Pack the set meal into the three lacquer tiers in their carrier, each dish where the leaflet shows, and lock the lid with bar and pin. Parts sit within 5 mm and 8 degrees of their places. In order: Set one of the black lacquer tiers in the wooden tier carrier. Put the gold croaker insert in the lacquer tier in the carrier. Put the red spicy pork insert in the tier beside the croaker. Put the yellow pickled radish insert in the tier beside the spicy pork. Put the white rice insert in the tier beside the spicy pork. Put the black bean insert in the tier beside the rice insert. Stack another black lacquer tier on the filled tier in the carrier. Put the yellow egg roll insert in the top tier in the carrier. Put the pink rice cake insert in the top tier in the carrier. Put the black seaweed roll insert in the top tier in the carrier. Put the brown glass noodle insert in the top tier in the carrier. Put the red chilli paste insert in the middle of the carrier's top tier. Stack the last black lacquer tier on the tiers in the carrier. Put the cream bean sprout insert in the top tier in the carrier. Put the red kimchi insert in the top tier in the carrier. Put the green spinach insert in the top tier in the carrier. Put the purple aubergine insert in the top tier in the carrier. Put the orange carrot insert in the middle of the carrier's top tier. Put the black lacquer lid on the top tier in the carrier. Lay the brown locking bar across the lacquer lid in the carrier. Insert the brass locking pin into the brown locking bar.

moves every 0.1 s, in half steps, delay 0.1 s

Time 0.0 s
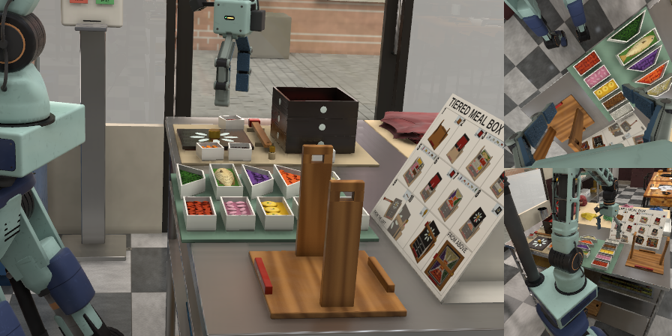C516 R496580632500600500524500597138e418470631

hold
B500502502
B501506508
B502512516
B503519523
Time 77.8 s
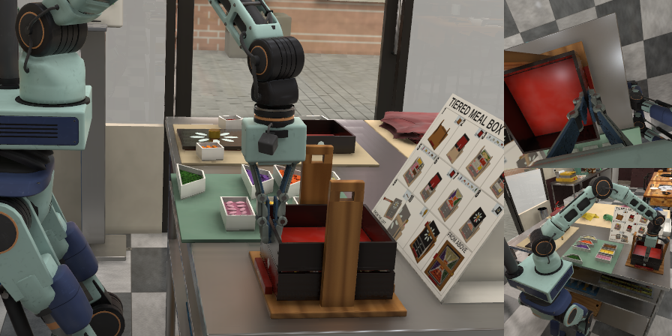C516 R515620571503600501401503487005e465507629

R503502500
R503502500
R501500502
hold
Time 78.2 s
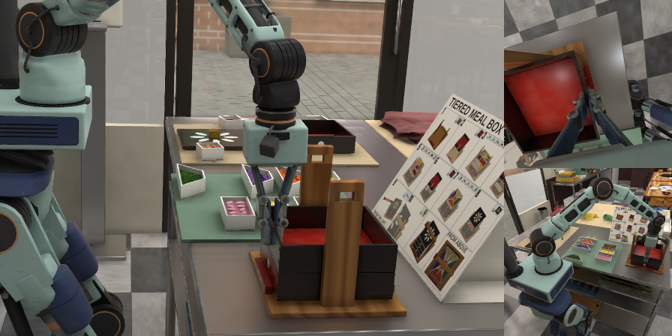C516 R515621571503600501401503487005e465508629

R498500501
hold
hold
R500502500500500500518
hold
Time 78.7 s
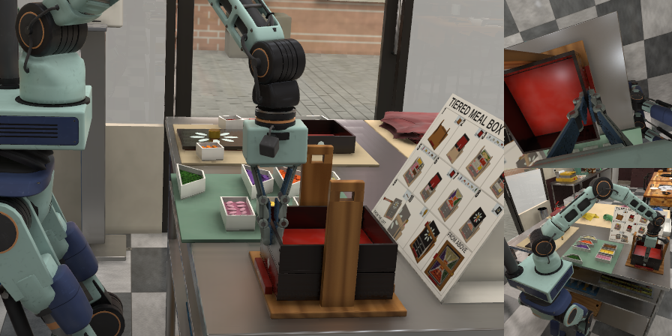C516 R515621571503600501401503487005e465507629

hold
hold
R500492500
R500476500e499492508
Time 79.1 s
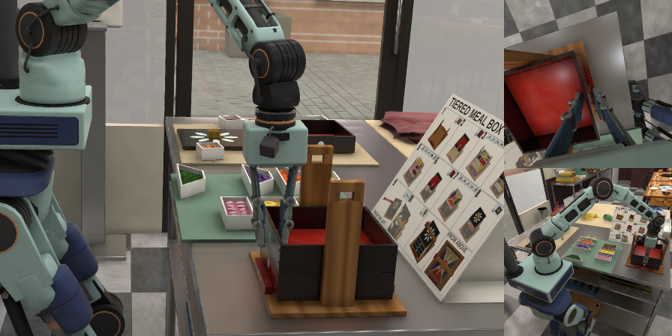C516 R515621571503600501401503487024e465507629

R499460508e495480516
R498446521e489468526
R494448549500500500487
R493462588
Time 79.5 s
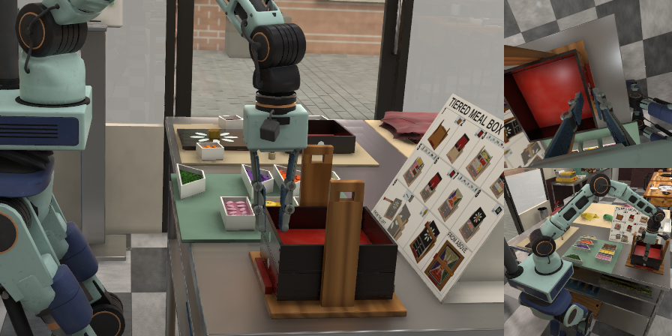C516 R515614573503600501401503487024e463503633

R492480616500500503500
R491492627
R492508629
R495526629
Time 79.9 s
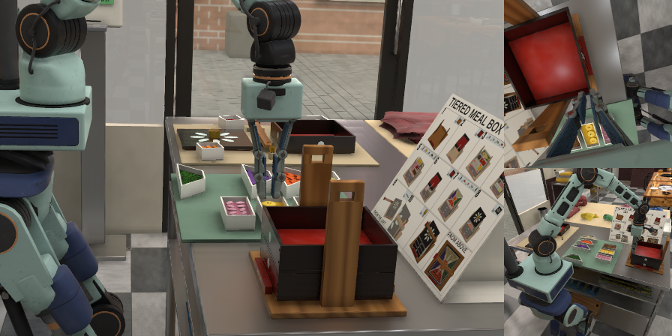C516 R513608596503600500401503487011e459491647

R498542627501498504500e509488558
R501550622e518498557
R501554614
R500550603
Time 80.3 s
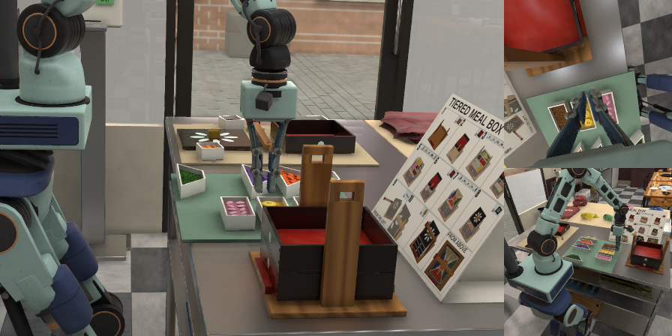C516 R513616624501600500401501486011e459487660

R499540586501500502500
R499528558
R500514530
R500506510
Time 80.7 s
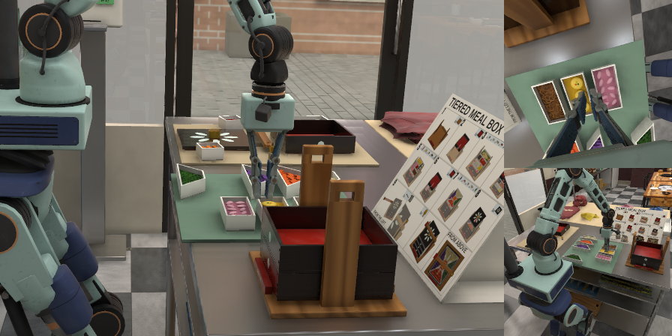C516 R513625642500600500401500486011e462488667

hold
R500500500
hold
R500506500
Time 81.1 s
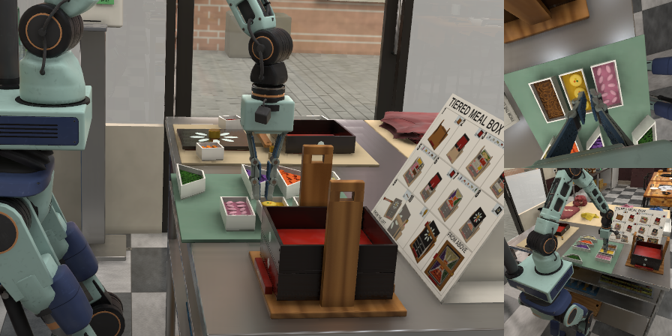C516 R513626643500600500401500487011e463489668

R499518498
R500528497
R500528497500502500500
R499522498
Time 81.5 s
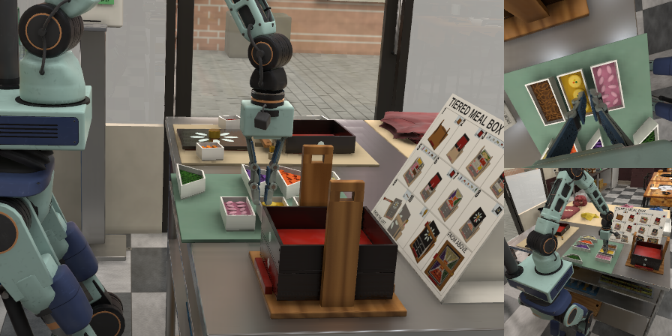C516 R513629643500600500401500486011e465490667

hold
hold
hold
R500502500500500500489
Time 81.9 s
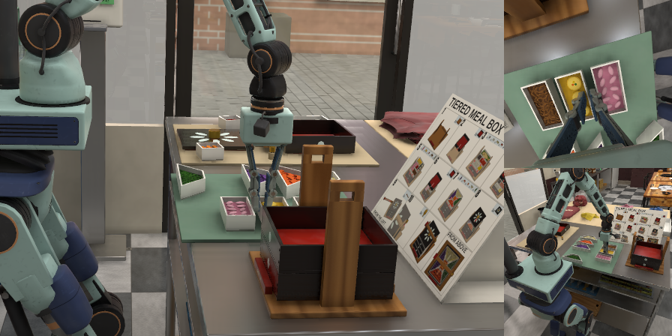C516 R513632643500600500401500487011e466492666

hold
hold
hold
hold
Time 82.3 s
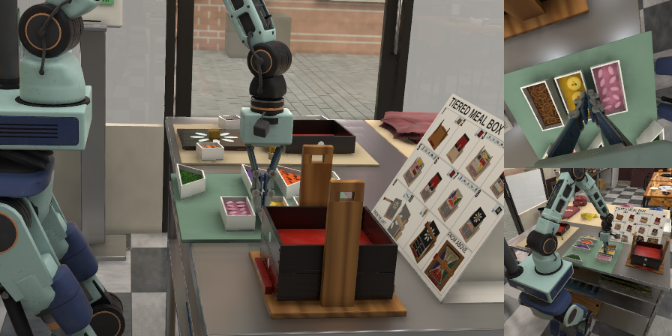C516 R513632643500600500401500487002e466492666

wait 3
R500484500
R500466500
R502438499
R508420494e460466517
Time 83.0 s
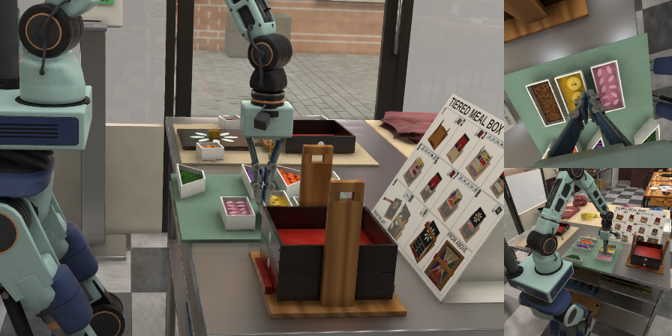C516 R513627643500600500401500487002e464490667

R538420474
R572438453
R595450433
R598458431
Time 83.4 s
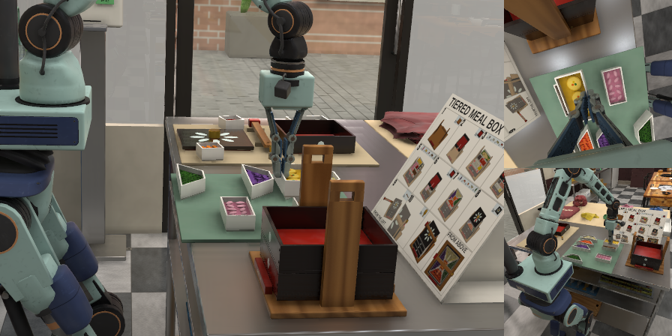C516 R523612636499600501401499487002e461487667

R598458424
R591462419
R583470407
R572478396
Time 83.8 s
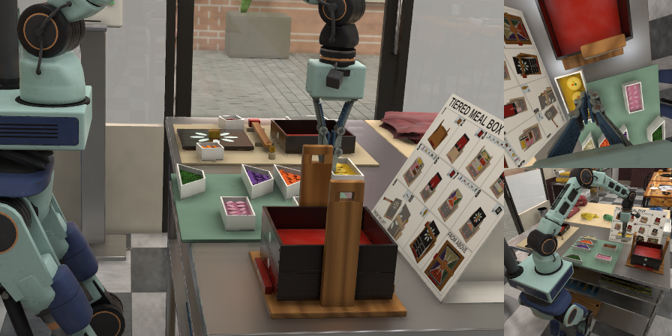C516 R544603619499600501401499487002e471499658

R545492384
R516502378
R484510389
R464512409
